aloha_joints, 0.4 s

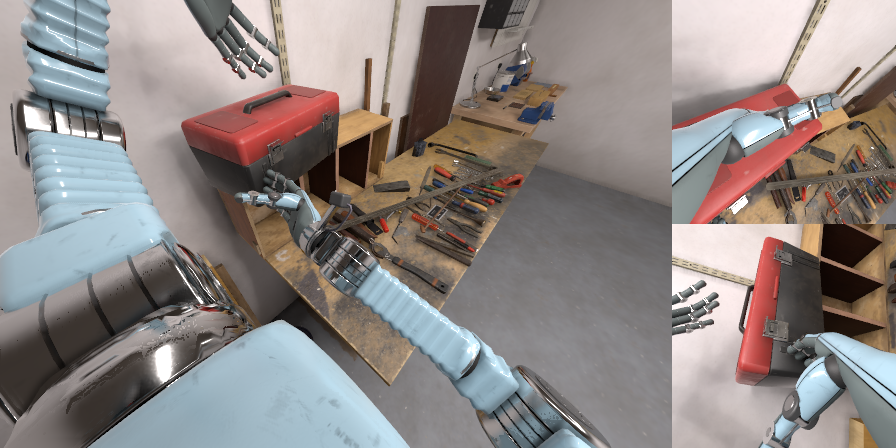R joints 50 -6 -69 100 14 -26 149, 220 418 429, -62 71 33, 63 70 -33, 108, tips 16 22 126, 27 183 112, 6 193 117, -14 184 111, -40 174 81. L joints 0 91 59 94 85 -105 102, 374 508 639, 59 -66 -47, -39 -74 55, 93, tips 110 -75 71, 37 -176 119, 6 -192 116, -15 -186 110, -43 -176 76. Torso joints 574. Camera 74 55 685, 51 49 -71, 70 -72 0
[-0.008, 1.589, 1.032, 1.642, 1.488, -1.833, 1.772, 0.86, 0.110, -0.075, 0.071, 0.037, -0.176, 0.119, 0.006, -0.192, 0.116, -0.015, -0.186, 0.110, -0.043, -0.176, 0.076, 0.873, -0.104, -1.209, 1.748, 0.240, -0.448, 2.602, 1.00, 0.016, 0.022, 0.126, 0.027, 0.183, 0.112, 0.006, 0.193, 0.117, -0.014, 0.184, 0.111, -0.040, 0.174, 0.081, 0.574]

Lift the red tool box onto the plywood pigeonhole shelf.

[0.001, 1.605, 1.003, 1.742, 1.533, -1.819, 1.892, 0.86, 0.110, -0.074, 0.070, 0.037, -0.176, 0.119, 0.007, -0.193, 0.117, -0.015, -0.186, 0.110, -0.043, -0.176, 0.076, 0.981, -0.242, -1.258, 1.563, 0.079, -0.402, 2.823, 1.00, 0.016, 0.023, 0.126, 0.028, 0.183, 0.112, 0.006, 0.192, 0.117, -0.014, 0.184, 0.111, -0.040, 0.174, 0.081, 0.574]
